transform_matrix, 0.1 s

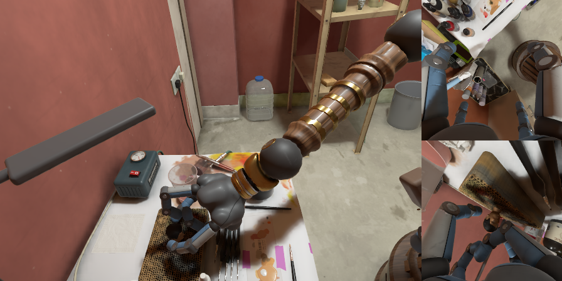R 973 -4 852, 84 17 -52, -7 98 21, 56, tips 0 -43 178, -26 0 113, 0 33 179, -34 0 132. L 624 273 1052, 0 0 -100, 0 -100 0, 195, tips 0 110 179, 110 0 179, 0 -110 179, -110 0 179. Camera 836 316 1355, 7 -78 -62, -99 1 -12
right matrix: -0.541 -0.072 0.838 0.973 0.137 0.976 0.172 -0.004 -0.830 0.208 -0.518 0.852; gripper: 0.056; thumb: 0.000 -0.043 0.178; index: -0.026 0.000 0.113; middle: 0.000 0.033 0.179; ring: -0.034 0.000 0.132
left matrix: 1.000 -0.001 -0.002 0.624 -0.001 -1.000 0.001 0.273 -0.002 -0.001 -1.000 1.052; gripper: 0.195; thumb: 0.000 0.110 0.179; index: 0.110 0.000 0.179; middle: 0.000 -0.110 0.179; ring: -0.110 0.000 0.179

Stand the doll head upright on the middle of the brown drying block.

right thumb: 0.000 -0.042 0.178; index: -0.026 0.000 0.114; middle: 0.001 0.034 0.179
left matrix: 1.000 -0.001 -0.001 0.624 -0.001 -1.000 0.001 0.273 -0.001 -0.001 -1.000 1.052
